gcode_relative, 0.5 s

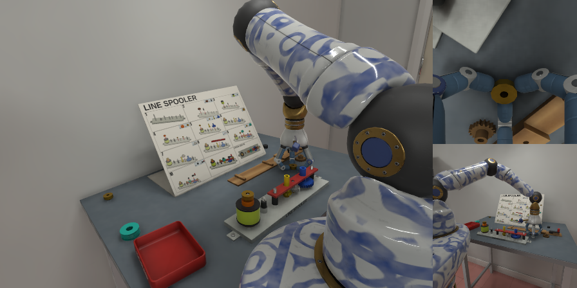R 244 -484 801, 0 0 -100, 95 -30 1, 26, tips 0 -22 132, 18 10 133, -18 10 133. Base. Camera 131 288 1185, 43 -83 -35, -90 -43 -8

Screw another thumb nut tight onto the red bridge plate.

G91 G1 X0.0 Y0.0 Z0.0 A0.0 B0.0 C0.0 S8.4
M100 (thumb) 0.0 2.2 -2.5
M100 (index) -4.0 -2.4 -2.7
M100 (middle) 5.1 -2.9 -4.0
